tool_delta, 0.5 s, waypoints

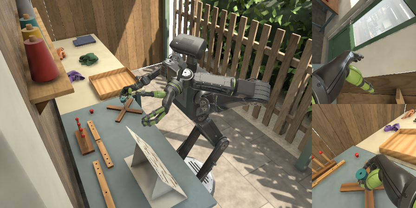R -279 1035 1441, -42 61 -67, -85 0 53, 21, tips 15 22 124, 16 70 125, 7 45 63, -11 43 56, -22 41 51. L -63 502 650, -97 2 -23, -23 -32 92, 96, tips 15 12 123, 21 -106 124, 4 -106 125, -13 -107 122, -28 -104 102. Base. Camera 1151, -2 60 80, 100 2 0

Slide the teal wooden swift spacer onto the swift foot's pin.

R499499499500509500485t502515497i501485496m500499500r500500500l500500500 L500500500 B500500500
